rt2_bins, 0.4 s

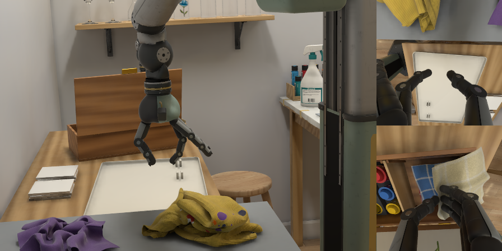R 361 -544 114, 0 0 -100, -99 -14 0, 0, tips 0 -9 144, 23 10 146, 0 9 146, -23 10 147. L 450 183 151, -1 1 -100, 98 -18 -1, 30, tips 0 25 145, 23 -103 129, 0 -23 147, -23 -102 130. Base. Camera 665 1471 511, -21 -95 -22, -97 22 -5

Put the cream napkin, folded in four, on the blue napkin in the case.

0 138 129 121 128 128 128 254 128 128 128 128 128 128 128 128 128 128 128 128 128 128 128 128 128 128 193 128 128 128 128 128 128 128 128 128 128 128 128 128 128 128
